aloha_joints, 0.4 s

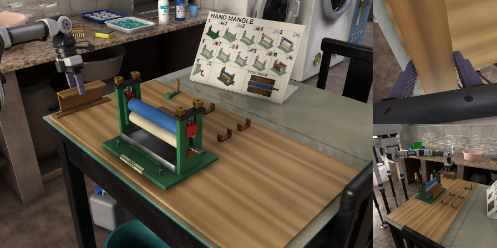R joints -84 85 92 67 79 90 19, 644 438 88, 1 -25 -97, -2 -97 25, 57. Torso joints 660. Base. Camera 129 -673 609, 59 64 -49, 73 -68 0
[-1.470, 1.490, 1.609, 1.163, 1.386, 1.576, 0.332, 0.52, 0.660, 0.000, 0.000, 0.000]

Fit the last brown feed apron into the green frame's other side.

[-1.530, 1.525, 1.590, 1.343, 1.361, 1.584, 0.186, 0.42, 0.660, 0.000, 0.000, 0.000]
